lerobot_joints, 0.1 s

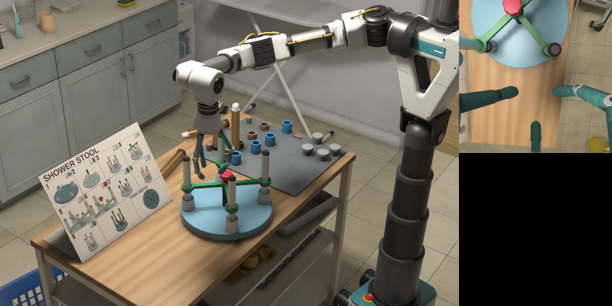R joints 73 41 -59 63 -111 101 121, 658 -312 294, 0 -1 -100, 27 96 -1, 56, tips 0 -34 199, 30 17 199, -29 18 199. Torso joints 541. Base. Camera 1709 917 1383, -57 -62 -54, -74 68 0
{"j1.pos": 73.1, "j2.pos": 41.4, "j3.pos": -59.4, "j4.pos": 62.8, "j5.pos": -111.1, "j6.pos": 100.6, "j7.pos": 121.4, "grip.pos": 32, "thumb_x.pos": 0.0, "thumb_y.pos": -34.3, "thumb_z.pos": 199.3, "index_x.pos": 29.9, "index_y.pos": 16.7, "index_z.pos": 199.1, "middle_x.pos": -29.4, "middle_y.pos": 17.6, "middle_z.pos": 199.2, "t1.pos": 541.2, "forward.pos": 0.0, "left.pos": 0.0, "turn_left.pos": 0.0}

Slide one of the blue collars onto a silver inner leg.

{"j1.pos": 73.1, "j2.pos": 41.3, "j3.pos": -59.4, "j4.pos": 62.2, "j5.pos": -111.1, "j6.pos": 100.3, "j7.pos": 120.9, "grip.pos": 32, "thumb_x.pos": 0.0, "thumb_y.pos": -34.0, "thumb_z.pos": 199.3, "index_x.pos": 29.5, "index_y.pos": 16.0, "index_z.pos": 199.3, "middle_x.pos": -29.3, "middle_y.pos": 18.0, "middle_z.pos": 199.3, "t1.pos": 541.2, "forward.pos": -0.8, "left.pos": 0.6, "turn_left.pos": -0.1}
